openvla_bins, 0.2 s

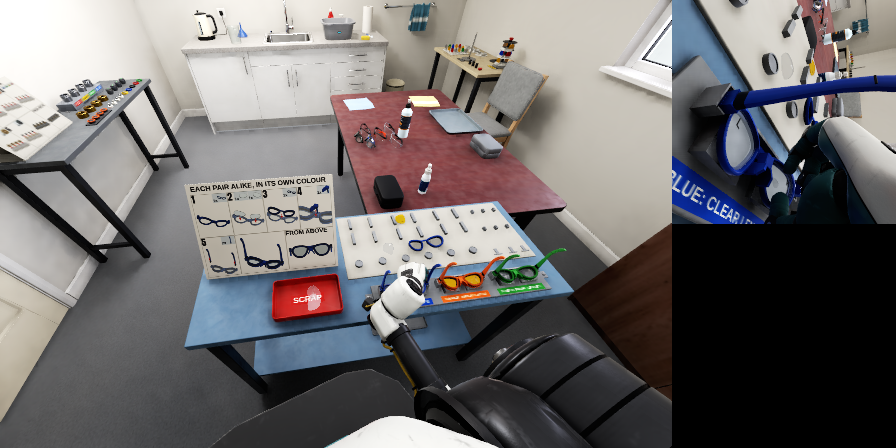R 242 190 760, 56 53 64, -4 -76 65, 10, tips 17 29 107, 18 64 108, 7 44 74, -10 40 66, -21 39 60. Base. Head -23 47. Camera 714, 0 -68 -73

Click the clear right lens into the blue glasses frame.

128 128 128 128 128 128 16 128 129 128 128 127 128 128 128 128 128 128 128 128 128 128 128 128 128 128 128
